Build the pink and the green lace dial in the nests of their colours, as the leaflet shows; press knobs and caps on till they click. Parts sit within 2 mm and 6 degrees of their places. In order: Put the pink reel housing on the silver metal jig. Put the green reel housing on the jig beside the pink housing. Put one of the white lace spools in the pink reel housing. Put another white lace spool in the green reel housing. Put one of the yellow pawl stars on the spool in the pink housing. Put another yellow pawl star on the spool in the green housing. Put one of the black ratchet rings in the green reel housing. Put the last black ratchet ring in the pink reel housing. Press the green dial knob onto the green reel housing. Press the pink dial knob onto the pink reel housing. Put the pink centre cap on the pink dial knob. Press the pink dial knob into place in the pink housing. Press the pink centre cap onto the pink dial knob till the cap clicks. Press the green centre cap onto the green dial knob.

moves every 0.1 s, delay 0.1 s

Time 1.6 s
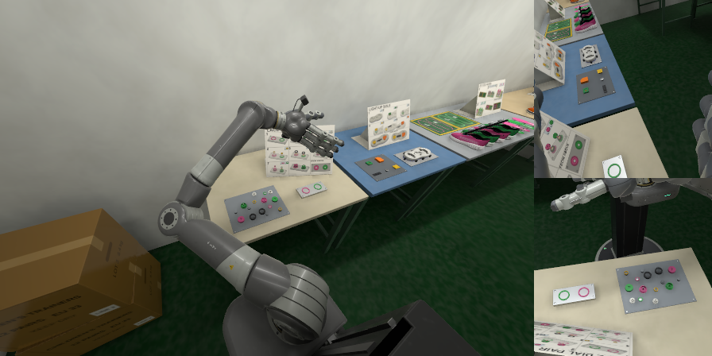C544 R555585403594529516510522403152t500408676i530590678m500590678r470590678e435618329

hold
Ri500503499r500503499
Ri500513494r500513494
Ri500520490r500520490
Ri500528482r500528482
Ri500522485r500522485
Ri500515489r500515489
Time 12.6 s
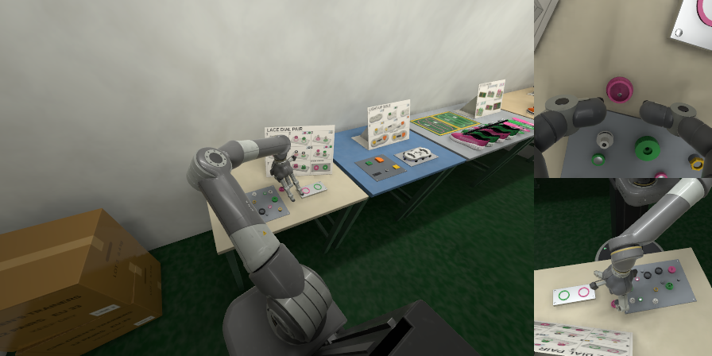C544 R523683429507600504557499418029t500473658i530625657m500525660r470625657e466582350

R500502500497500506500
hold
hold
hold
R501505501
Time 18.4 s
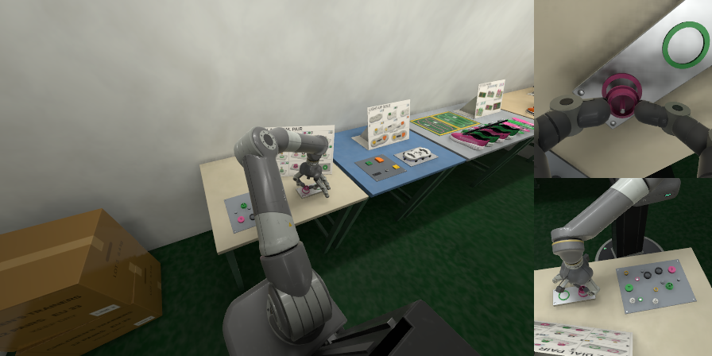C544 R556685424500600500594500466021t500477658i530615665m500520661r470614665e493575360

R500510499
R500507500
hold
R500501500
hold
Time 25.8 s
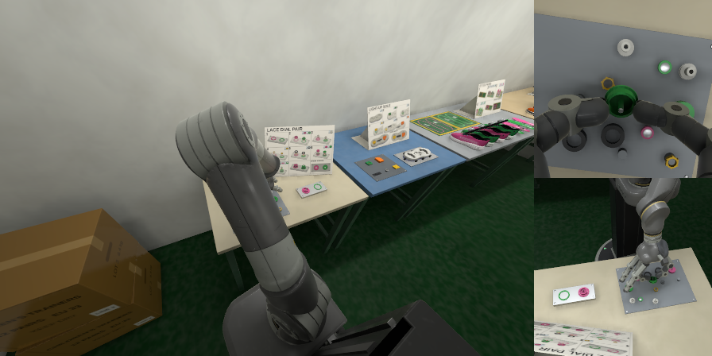C544 R495673406483592535590500543021t500475658i530615665m500519660r470615665e489538316

R551494514506509503500
R551496516502510501500
R551497516501511500500
R551498515501511500500
R551499516501511500500
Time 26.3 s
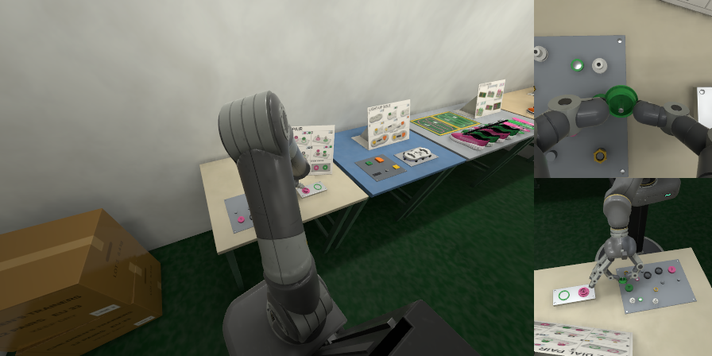C544 R521671414486588545596501529021t500475658i530615665m500519660r470615665e496539323

R551501516501511499500
R551502516499511499500
R550502517495509499500
R550504518489506498500e500531539
R549507517484505498500e501540544
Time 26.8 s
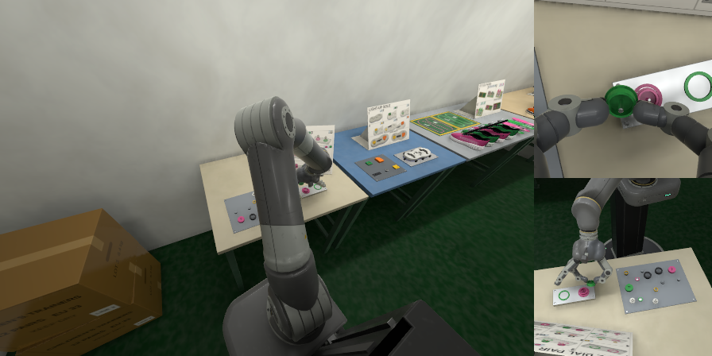C544 R553672424496591542600501508021t500475658i530615665m500519660r470615664e500551342

R544509516482504499500e509543543
R538511513483504499500e514543540
R528513510483504499500
R516515507484504499500
R507514504488503499500
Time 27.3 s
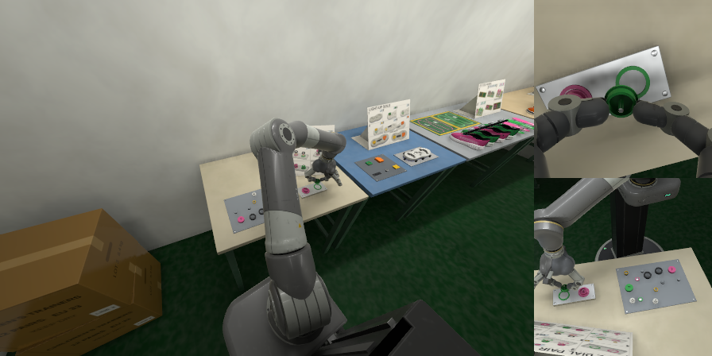C544 R572677430499599513600501501021t500475658i530615664m500519660r470615664e505570360

R502509502493501500500
R500503500
hold
hold
hold
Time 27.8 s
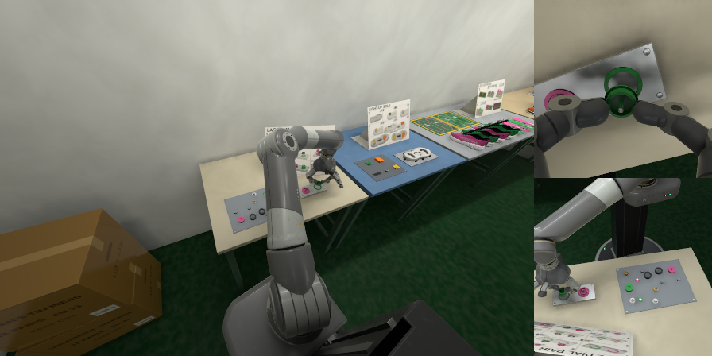C544 R574681431500600500600500498021t500475658i530615664m500519660r470615664e508579365

R501506502
R502512502
R502514502
R501512500
R500509499
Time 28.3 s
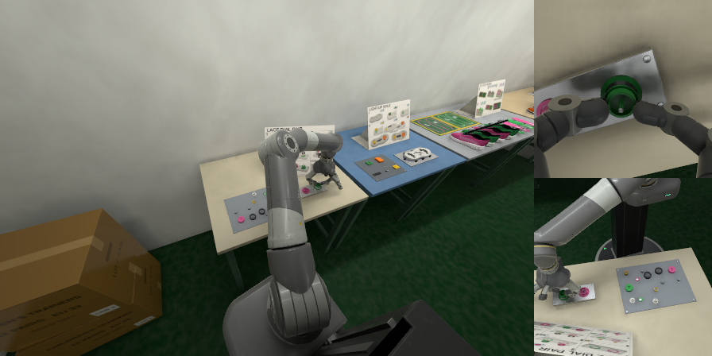C544 R575686431500600500600500498021t500475658i530615664m500519660r470615664e509581366

R499507500
R500504500
R500501500
hold
hold
